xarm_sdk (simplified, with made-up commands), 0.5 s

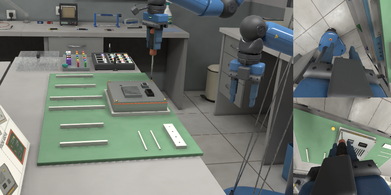R 605 -96 1062, 1 0 -100, -46 89 -1, 30. L 400 270 967, 0 0 -100, 76 -65 0, 50. Base. Camera 924 1242 1342, -21 -92 -34, -98 20 5
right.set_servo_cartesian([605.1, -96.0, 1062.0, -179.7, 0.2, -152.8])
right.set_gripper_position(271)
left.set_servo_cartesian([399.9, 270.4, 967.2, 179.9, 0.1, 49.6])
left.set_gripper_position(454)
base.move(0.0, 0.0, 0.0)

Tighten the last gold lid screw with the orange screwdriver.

right.set_servo_cartesian([605.1, -96.0, 1066.1, -179.7, 0.1, -102.5])
right.set_gripper_position(4)
left.set_servo_cartesian([400.7, 270.4, 967.1, 179.9, 0.1, 49.6])
base.move(0.1, 0.0, 0.0)
